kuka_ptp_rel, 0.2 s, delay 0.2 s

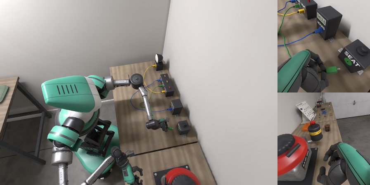R joints 97 64 -76 129 -144 100 -33, 568 -250 173, 69 19 -70, 26 -97 0, 7, tips 18 31 106, 18 63 108, 6 44 74, -10 40 66, -22 39 60. L joints 110 26 -105 88 -118 92 2, 650 141 43, 62 -12 -78, 19 -93 30, 0, tips 17 -37 105, 20 -53 107, 6 -45 63, -10 -42 56, -22 -41 51. Torso joints 157. Base. Camera 591 -377 1185, -18 55 -81, 95 30 0

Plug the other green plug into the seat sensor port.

R: PTP_REL {A1 -0.03, A2 0.06, A3 -0.01, A4 -0.03, A5 0.00, A6 -0.09, A7 -0.02}
R: GRIP(7.4)
L: PTP_REL {A1 -1.22, A2 -1.86, A3 1.16, A4 -5.46, A5 1.93, A6 -0.38, A7 -0.15}
